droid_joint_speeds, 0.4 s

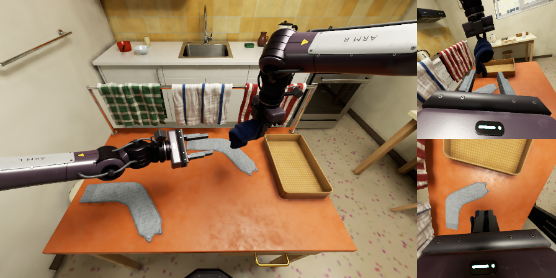R joints 128 24 -132 86 -68 36 -142, 553 -180 1108, 0 -1 -100, -95 -31 1, 8. L joints 93 58 -123 116 17 16 -124, 494 7 1109, 30 -94 -14, -91 -24 -34, 50. Torso joints 793. Base. Head 0 46. Camera 138 2 1505, 69 0 -72, 0 -100 0

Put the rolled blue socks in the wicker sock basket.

[0.00, 0.00, 0.00, 0.00, 0.00, 0.00, 0.00, 0.93, 0.00, 0.00, 0.00, 0.00, 0.00, 0.00, 0.00, 0.55, 0.000, 0.025, -0.037, 0.004, 0.00, 0.00]
